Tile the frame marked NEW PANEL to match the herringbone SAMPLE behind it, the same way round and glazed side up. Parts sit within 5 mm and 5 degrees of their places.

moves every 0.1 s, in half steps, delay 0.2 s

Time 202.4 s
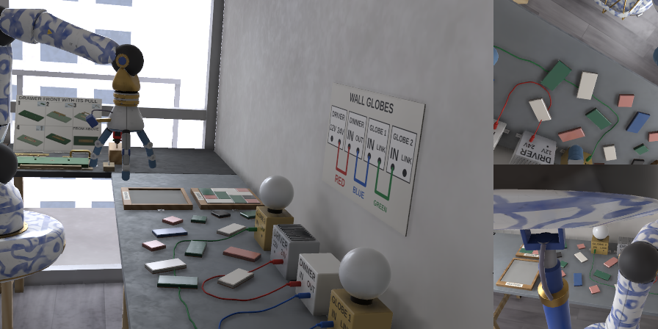C513 R435586581500600500476500597142t500418647i571541647m429541647e355510593

hold
R500494500
R500480500e500482500
R500466500e500464500
R500460500e500456500
R500462500e502458501
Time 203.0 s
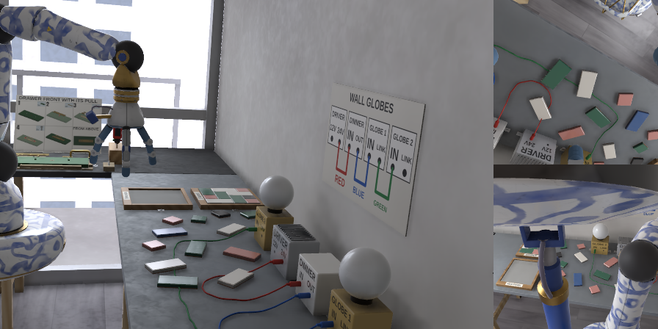C513 R435581581500600500476500597142t500418647i571541647m429541647e355506593

R500474500e502470501
hold
hold
hold
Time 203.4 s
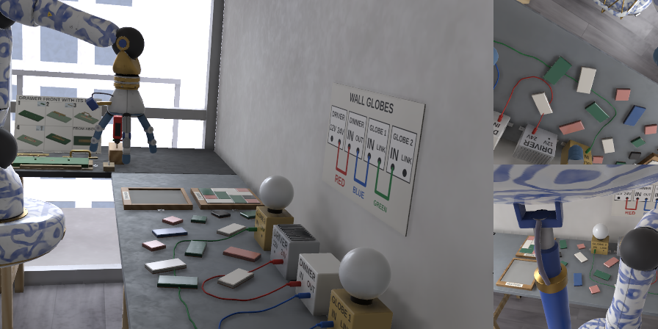C513 R435576581500600500476500597142t500418647i571541647m429541647e356500593

hold
hold
B502503500
B506511500
B511520500
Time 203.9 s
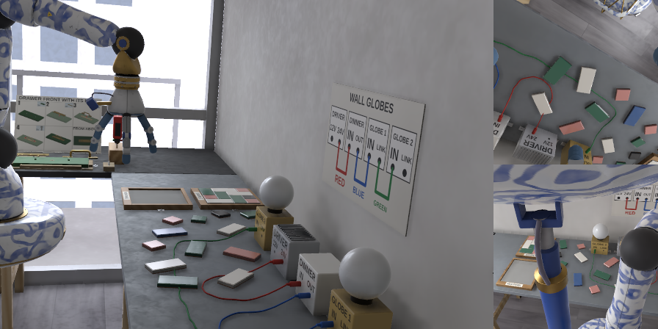C513 R435576581500600500476500597142t500418647i571541647m429541647e356500594

B516528500
B520536500
B524543500
B527548500
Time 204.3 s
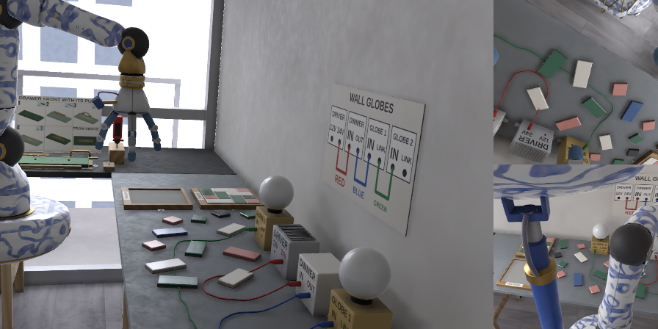C513 R437576590500600500476500597142t500418647i571541647m429541647e358500602

B529553500
B532557500
B533559500
B533560500
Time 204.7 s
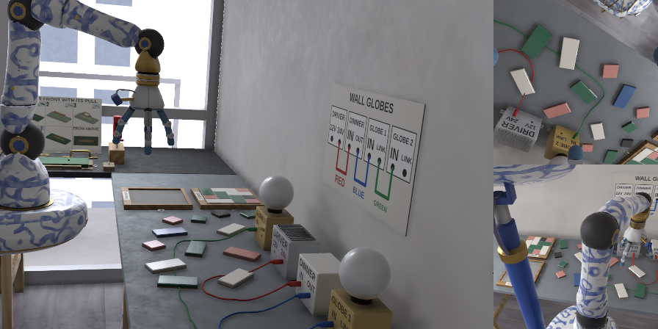C513 R444576616500600500476500597142t500418647i571541647m429541647e366500632

B533559500
B531557500
B529553500
B527548500
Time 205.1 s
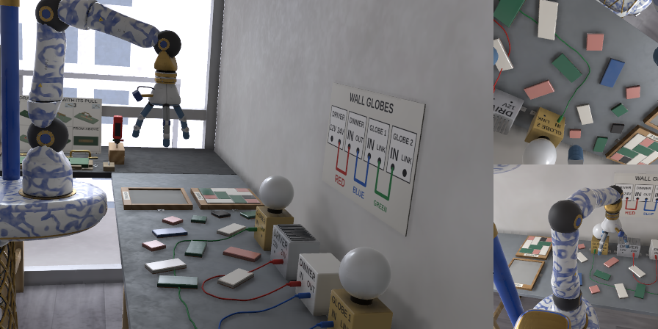C513 R451576641500600500476500597142t500418647i571541647m429541647e372500653

B523541500
B519535500
B515527500
B510518500
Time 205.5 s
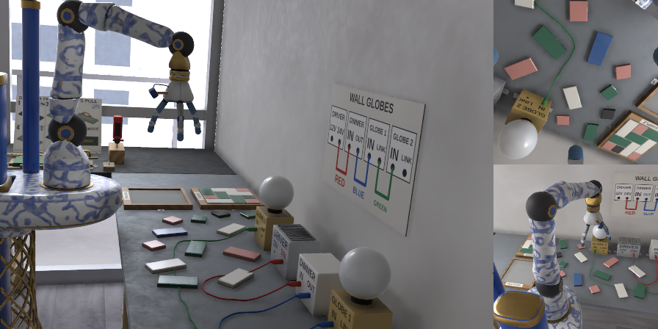C513 R458576666500600499476501597142t500418647i571541647m429541647e379500680

B505508500
hold
hold
hold
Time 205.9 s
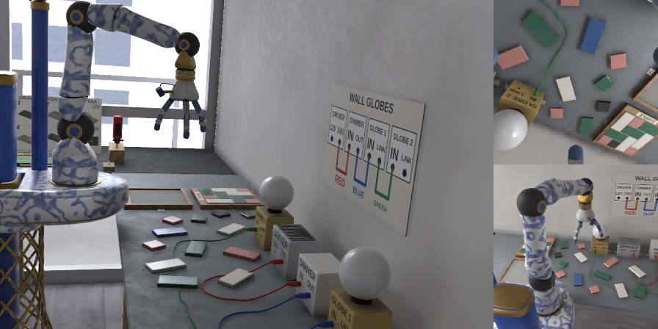C513 R459576673500600499476501597142t500418647i571541647m429541647e380500686

R498506504500502500500t500501500i499500500m501500500
R497512505498504499500t500507500i494497500m506497500
R496522513498508499500t500512500i490494500m510494500
R492532521496514500500t500511500i491494500m509494500
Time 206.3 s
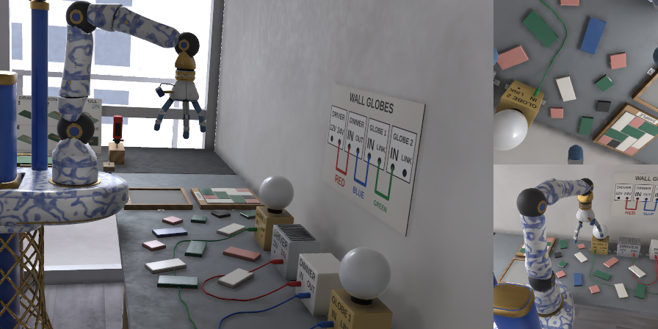C513 R459577673500600500476500597142t500418647i570541647m430541647e380500686

R491542527496518500500t500508499i491495499m509495499
R489550532494522499500t500506500i491495500m509495500
R488560539494524499500t500505500i490495500m510495500
R487566540494526499500t500506500i490494500m510494500
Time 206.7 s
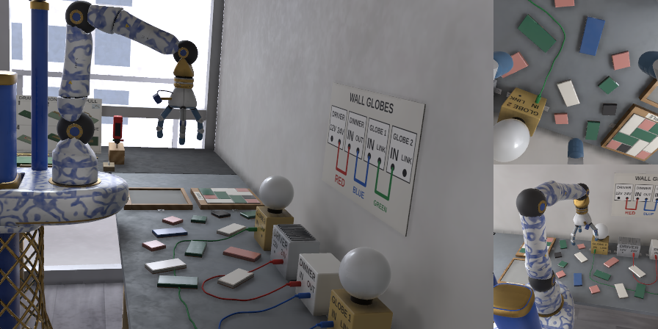C513 R458585678500600496488504599116t500433647i557533647m443533647e380500686

R488570539494526499500t500507500i490494500m510494500
R487574540494524499500t500508500i490494500m510494500
R485578540493524501500t500508500i496498500m504498500
R487580540493526501500t500508500i496498500m504498500
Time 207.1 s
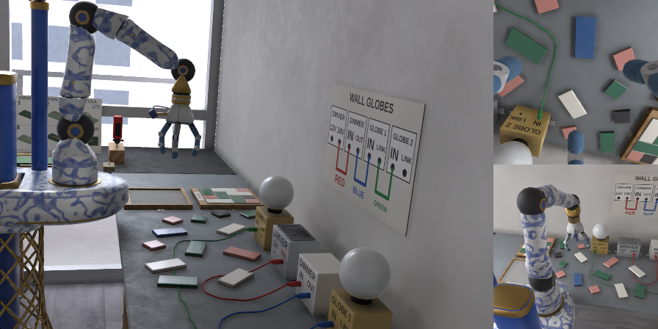C513 R455600687499600491507509599093t500441647i545526647m455526647e385500689

R487582540493526501500t500508500i497498500m503498500
R487582540493526501500t500498500i498499500m502499500
R487578540496526500500t500505499i489493498m511493498
R487576540495526502500t500503500i499499500m501499500
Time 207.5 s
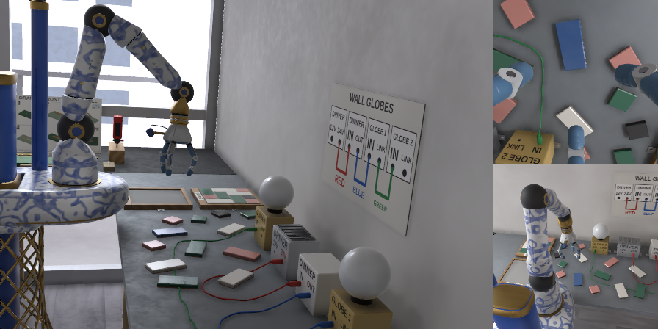C513 R453618695496599485526516595078t500451647i540523647m460523647e397503695

R489572541495526502500t500505500
R490568539495524502500
R490560535495522502500
R491554531496520503500t500501500i501501500m499501500
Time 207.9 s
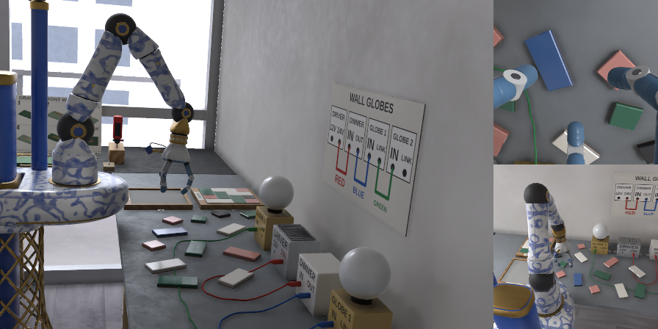C513 R450634705491598482544521588072t500454647i537521647m463521647e410509704

R493546523499514502500
R495536515500510500500
R496524509500506500500
R498516504500502500500
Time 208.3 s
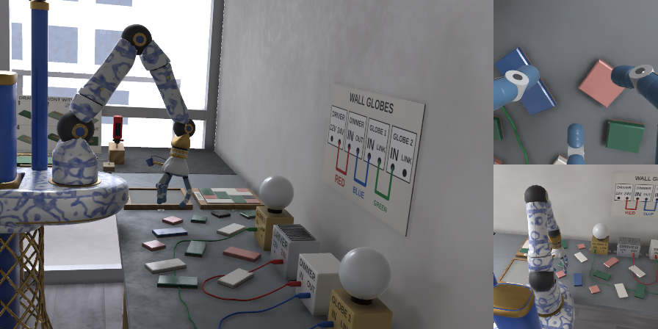C513 R449645710487597480554524581073t500455647i539522647m461522647e417514710

hold
R500502500
hold
hold
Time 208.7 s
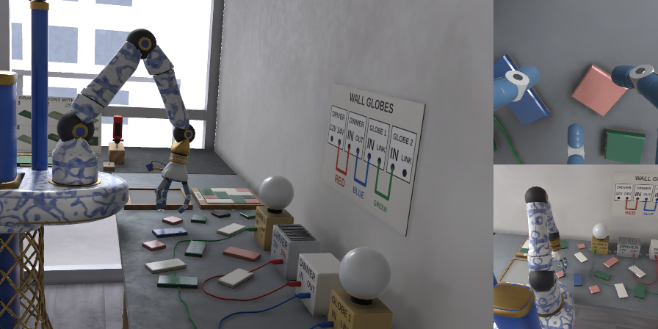C513 R448649711486597480556524579074t500455647i539522647m461522647e420517712

R502510501
R504522502
R505528503
R505530503
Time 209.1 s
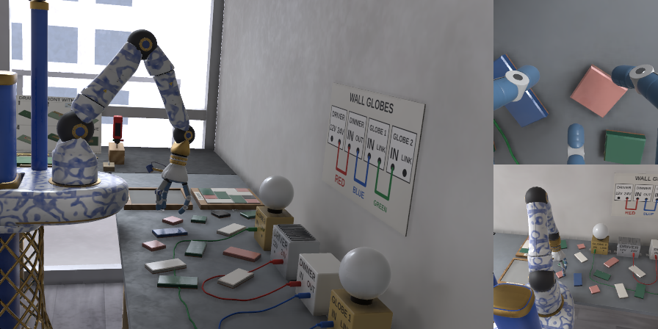C513 R448650711486597480556524579074t500455647i539522647m461522647e420517713

R504526502502498501500
R504518502
hold
hold
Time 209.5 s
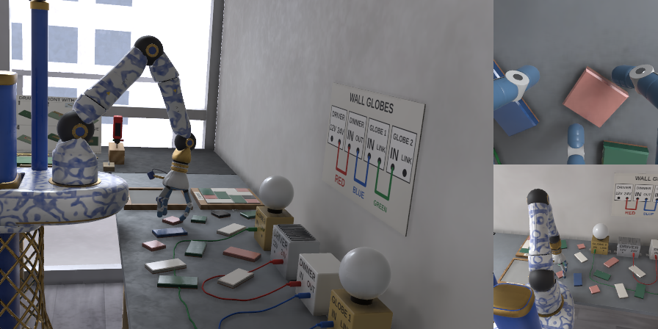C513 R450657712486597481555524580074t500455647i539522647m461522647e426522715

hold
R501500498i491494501m509494501
Ri493496502m507496502
Ri493496502m507496502
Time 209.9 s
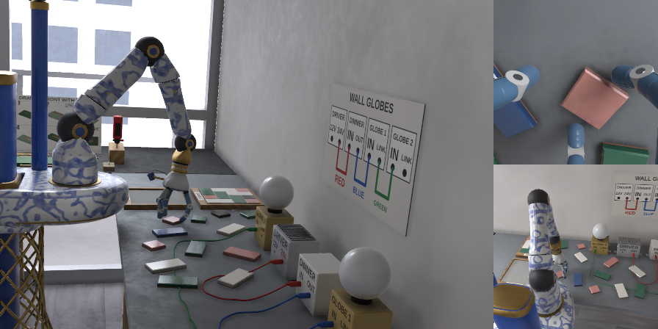C513 R450657712486597481555524580073t500455647i538522647m462522647e426522715

Ri491495501m509495501
Ri490494500m510494500
Ri489494499m511494499
Ri488494498m512494498
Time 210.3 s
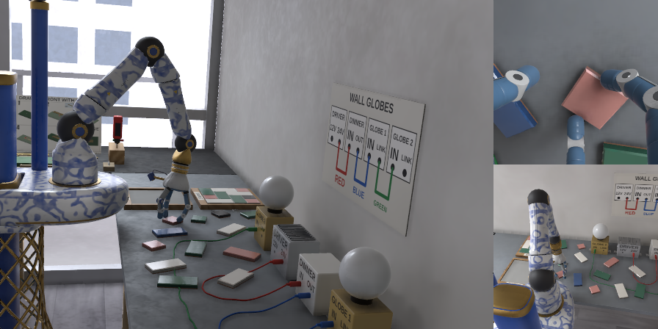C513 R450657712486597481555524580056t500455647i528515649m472515649e426522715

Ri487495497m513496497
Ri487497497
Rm512498497
hold
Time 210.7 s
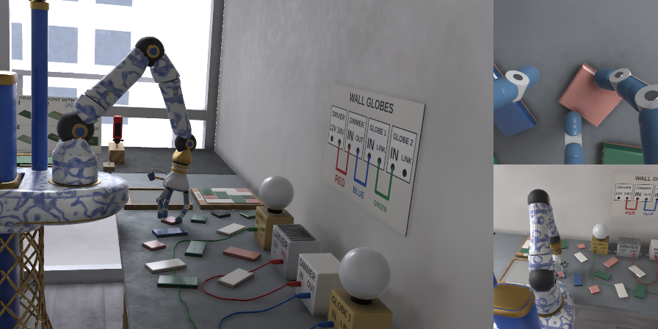C513 R450657712486597481555524580054t500455647i528512650m472512650e426522715

hold
R499488502
R498474508500498500500
R496458522500492500500
R496448540500488500500
R495450562498482499500
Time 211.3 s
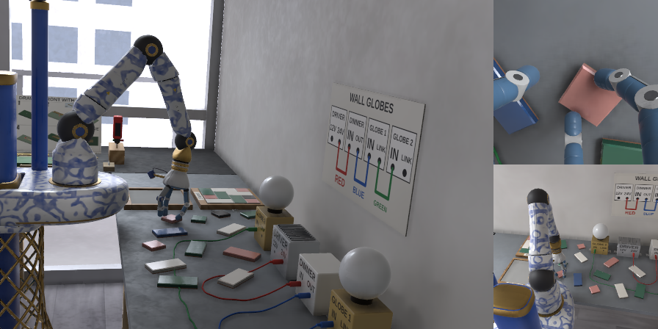C513 R449654713486597481555524580054t500455647i527512650m472512650e424520714

R491458582498476499500
R490474604500470500500
R489492615500466500500
R486500620500464500500
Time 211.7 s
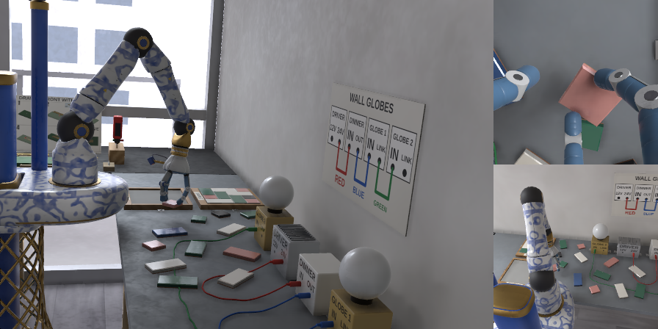C513 R448644725489597478544524587054t500455647i527512650m472512650e416516717

R486500622500464500500
R487500623502464501500e492532558
R489502624502464501500
R487504623500464500500
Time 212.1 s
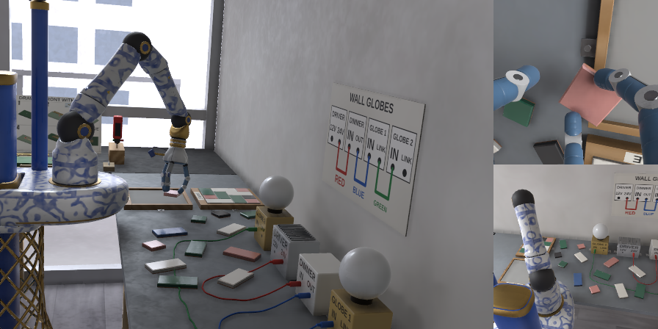C513 R446643755496597475516525595054t500455647i527512650m472512650e413522731

R487506618501464498500
R488512608503468499500
R491514593503472499500
R495516571503480499500
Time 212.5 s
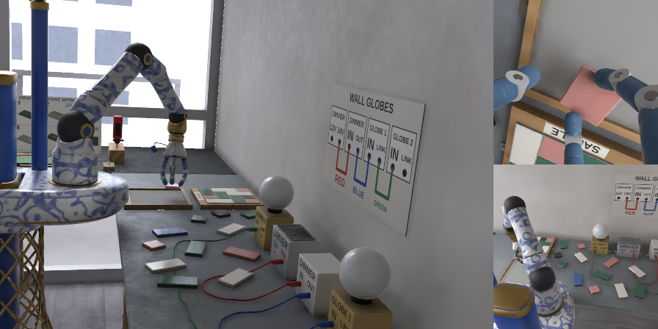C513 R444644781503597475490525596054t500455647i527512650m472512650e413532744

R496516549503486499500
R498512528503490499500
R501508512
R501504503
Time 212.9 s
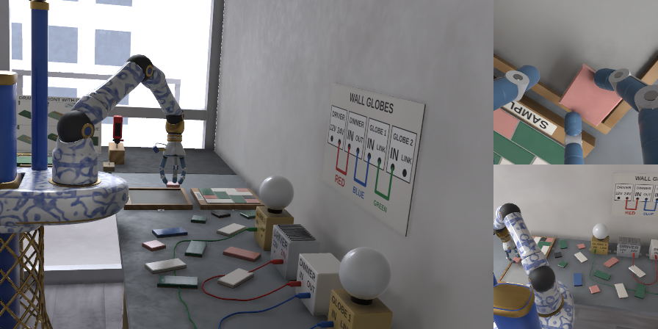C513 R443647795506597476477525594054t500455647i527512650m472513650e412540750

hold
hold
hold
R505502503497500501500
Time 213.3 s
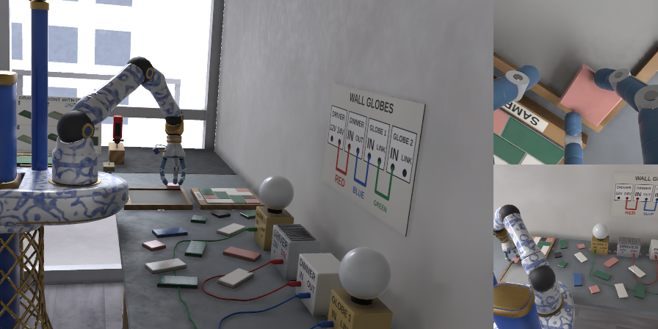C513 R443648796507597476476524594054t500455647i527512650m472512650e412540750

R511506505
R511508505
R508506502498500499500
R504510500
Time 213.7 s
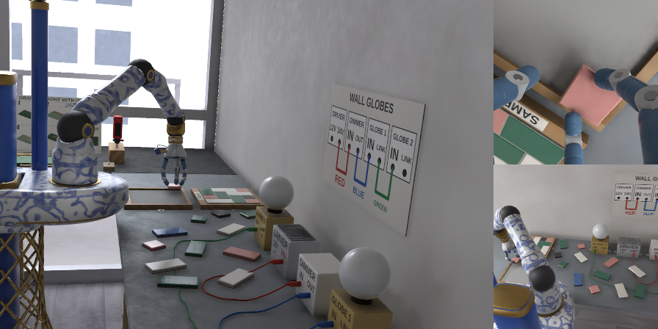C513 R445649797506597475475526593054t500455647i527512650m472512650e413543751

R500518500
R499518502
R501512503
R501506503
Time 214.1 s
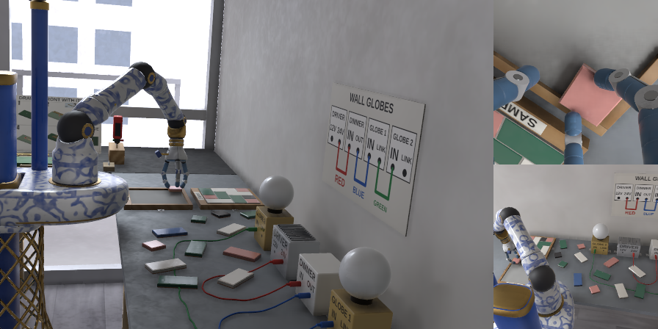C513 R445652797506596474476526593054t500455647i527512650m472512650e414545752

hold
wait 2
Ri494499499m506499499
Ri499500500m500500501
Rt500499500i501501500m499501500
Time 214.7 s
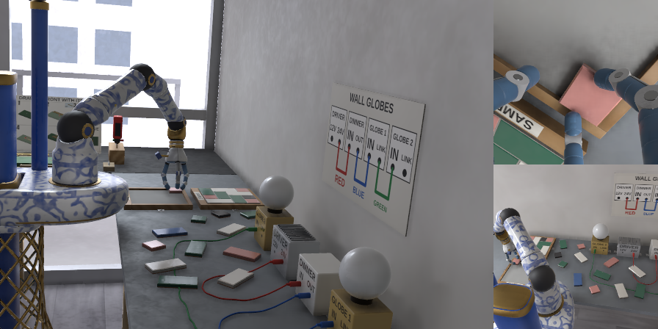C513 R445653797507596474476526593054t500455647i527512650m472513650e414546753

Rt500498500i502501500m498501500
Rt500497500i503502500m497501499
Rt500493500i506505498m494505498
Rt500489500i511509497m489509497
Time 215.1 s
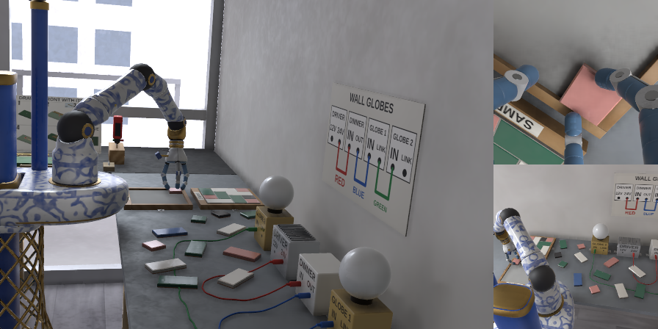C513 R445653797507596474476526593058t500453647i529513650m471513650e414546753

Rt500493500i511509497
Rt500498500i507506498m494505498
R501498498t500503500i502502499
R502490496t500504500m500501499
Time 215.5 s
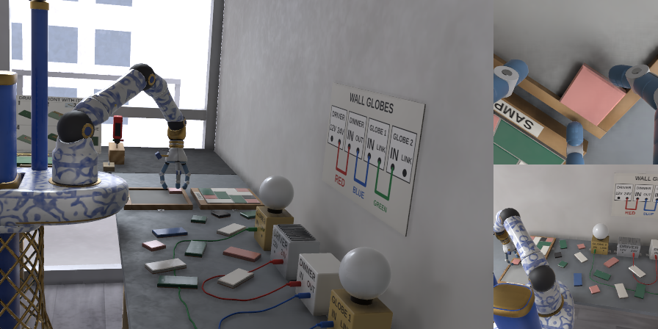C513 R445653797507596474476526593080t500444647i539521647m461521648e414546753

R505480494500502500500t500504500
R518470482502506501500t500504500
R533462469502510501500t500504500
R549462450504518502500t500505500
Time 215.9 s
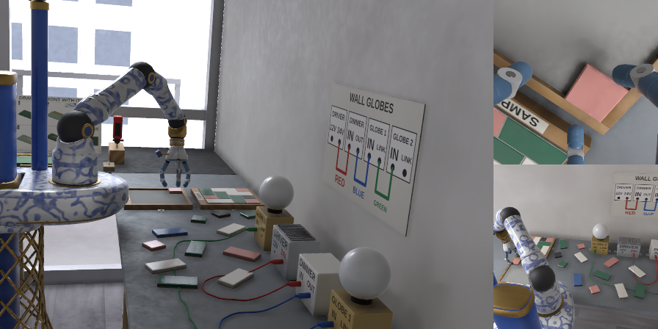C513 R447649796506597475477526594078t500449647i540522647m461522646e414543751

R563468435504524502500t500505500
R579482420506528501500t500503500
R587494411506532501500
R592498407506536501500
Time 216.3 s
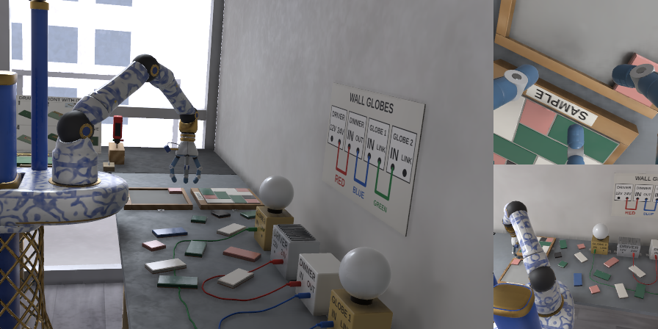C513 R458643784502597477490523597075t500454647i540522647m461522646e418537744

R594498406507536499500
R593500405507534499500
R593502405507534499500
R594502406506534496500
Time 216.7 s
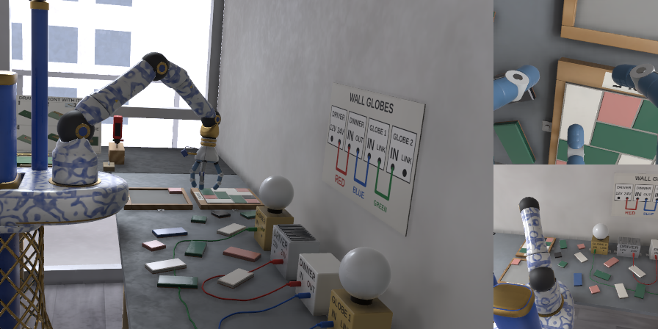C513 R479643761496599484519517597074t500455647i540522647m461522646e430535729

R592500407506534496500
R592500407506534496500
R592502407506536496500
R591506408506536496500
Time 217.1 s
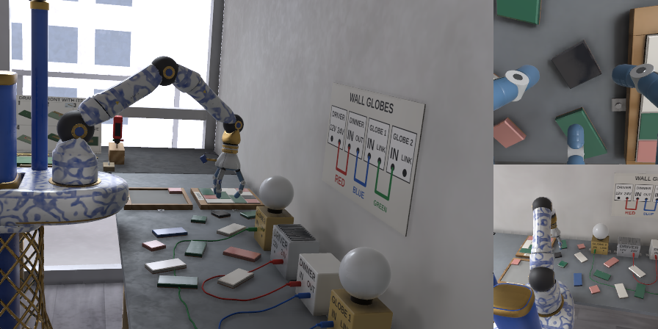C513 R497643743495599489541512590074t500455647i540522647m461522646e438537720

R590514410507534495500
R582524418505530494500
R570530429504526495500
R552534447503520495500
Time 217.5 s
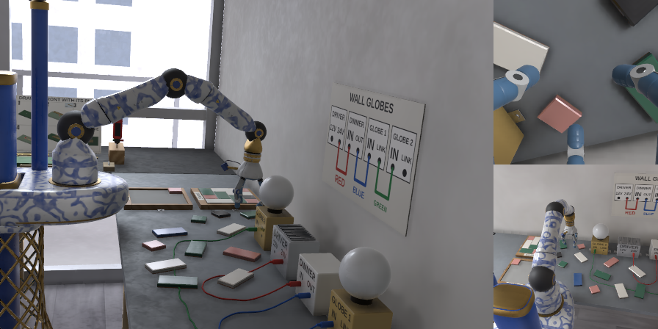C513 R518646721495600495565507576074t500455647i540522647m461522646e450548707

R537534465503514495500
R520526481
R509518491501502498500
R504508497
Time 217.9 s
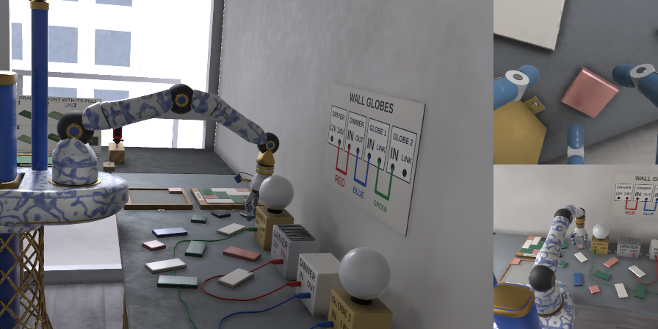C513 R526653712497600498573504568074t500455647i540522647m461522646e454557703

hold
hold
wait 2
R502508501
R502516501
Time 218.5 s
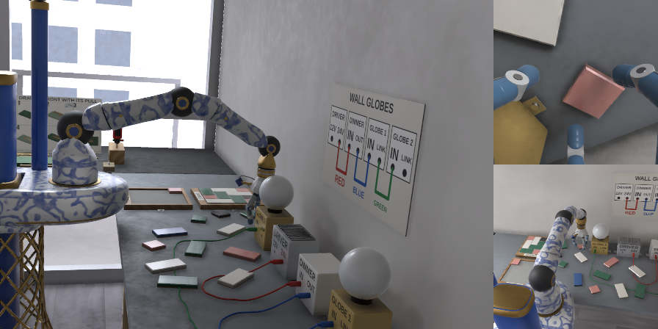C513 R527654712497600498573503568074t500455647i540522647m461522646e455559702

R502518501498500499500
R502514501
hold
R500502500
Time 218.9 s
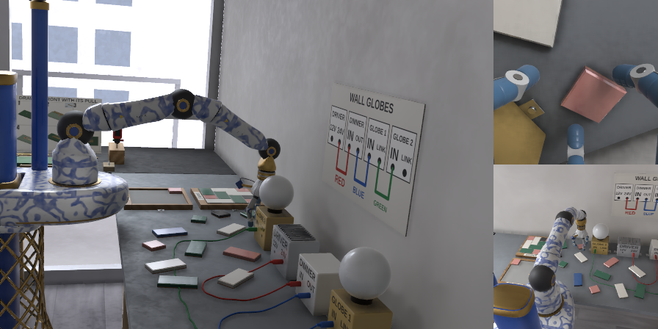C513 R528657712497600497573504568074t500455647i540522647m461522646e456561702

hold
hold
Ri490495501m509495501
Ri493496503m506496503
Ri493496502m507496503
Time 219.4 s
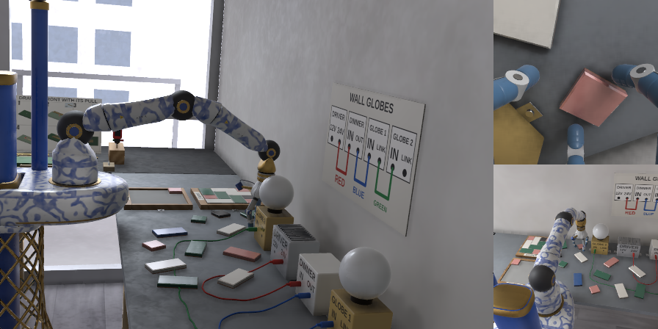C513 R528658712498600497573504568074t500455647i540522647m461522646e456562703

Ri491495501m508495501
Ri489494500m511494500
Ri489494499m512494499
R500500500i488493498m512494498
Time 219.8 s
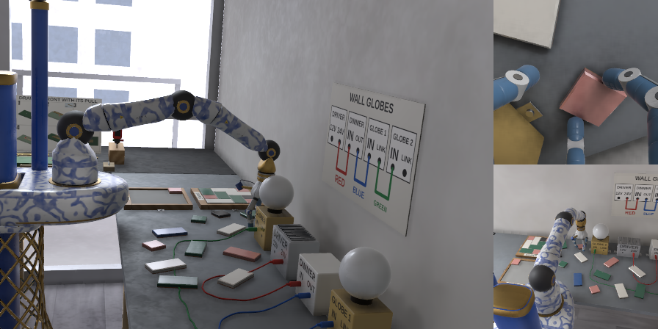C513 R528658712498600497573504568061t500455647i530517649m469518649e456562703

Ri487494497m514495497
Ri487496497m513496497
Ri487498497m513497497
hold
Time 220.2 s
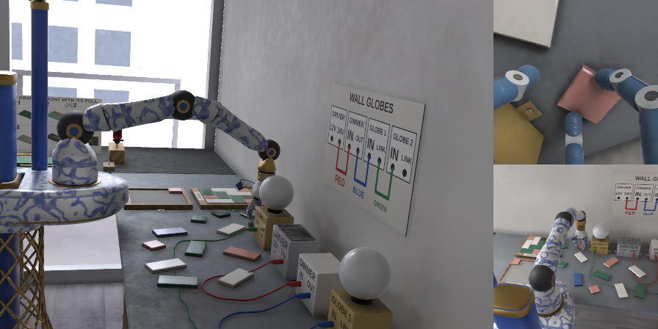C513 R528658712498600497573503568055t500455647i527512650m472513650e456562703

hold
R497490501
R492476503500498500500
R480458510500492500500
R465446521500486500500
R445448536500476500500
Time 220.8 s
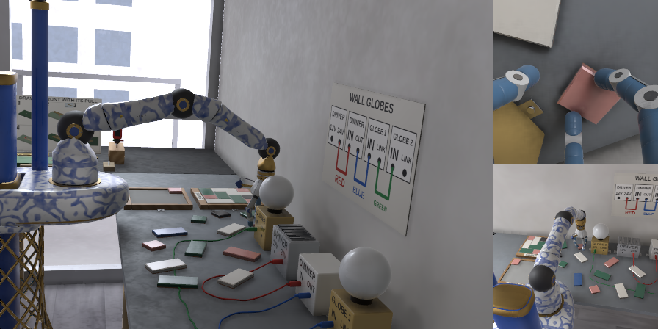C513 R527655712498600497573503568054t500455647i527512650m472513650e455559703

R425456546499468502500
R409472556499462502500e449424527
R399488562499458502500e447434528
R393496566499454502500e448444524
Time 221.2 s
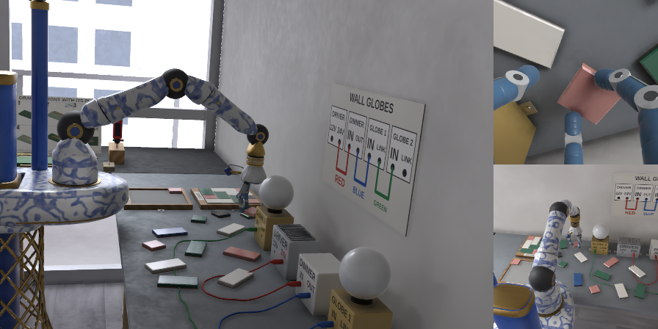C513 R516645720499600497560503580054t500455647i527512650m472513650e447543705

R391498565501454503500e449450522
R392498568501454503500e451458523
R392500568499454502500e455464525
R392502568499454502500
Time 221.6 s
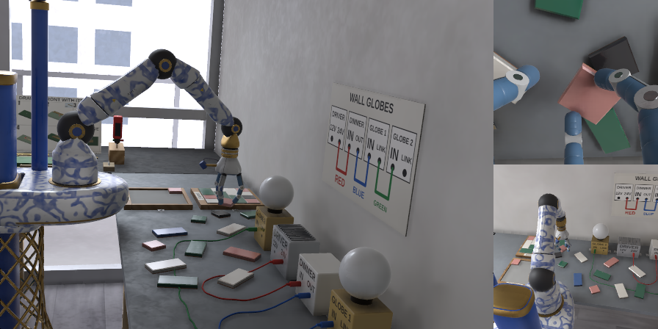C513 R494644734500600497531503595054t500455647i527512650m472513650e436530711

R394506567499456502500
R407510559499460502500
R421512553501466503500
R438516541501474503500
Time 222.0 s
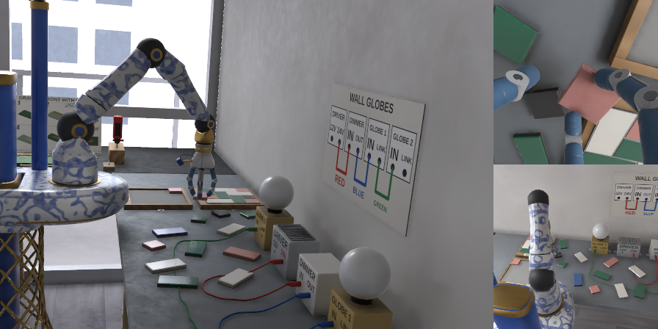C513 R468645751501600496493504600054t500455647i527512650m472513650e424522719

R456516527500482500500
R474512516500490500500
R490506506
R497504501502498501500
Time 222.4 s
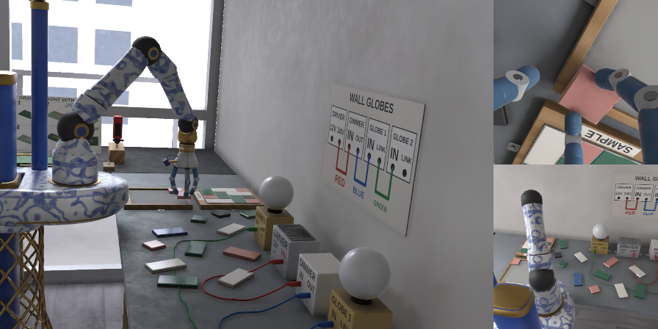C513 R456648759502600496476504597054t500455647i527512650m472513650e422522723

hold
hold
R500498500
hold
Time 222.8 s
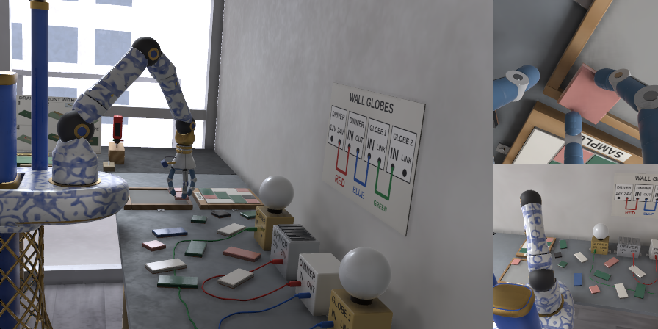C513 R455649759501600497474504597054t500455647i527512650m472512650e422523723

hold
R497502501490500497500
R495506502483498494500
R495506502485498495500
R498504499490500497500
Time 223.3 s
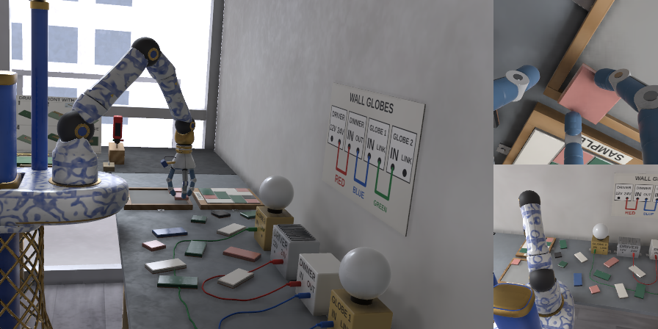C513 R455650759503600491474510596054t500455647i527512650m472512650e420524726

R498510499
R500516500498500499500
R503516499
R504512497
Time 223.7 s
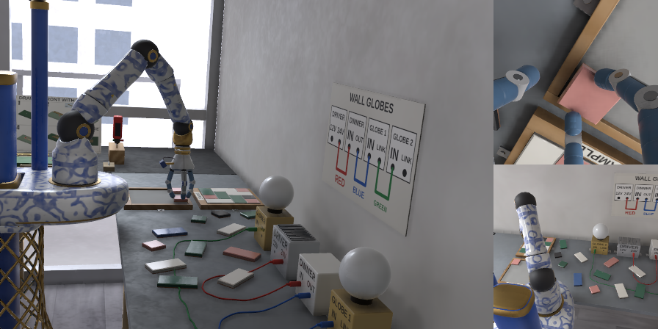C513 R454652759504599486474515595054t500455647i527512650m472512650e420526730

hold
R500502500
R500500500
hold
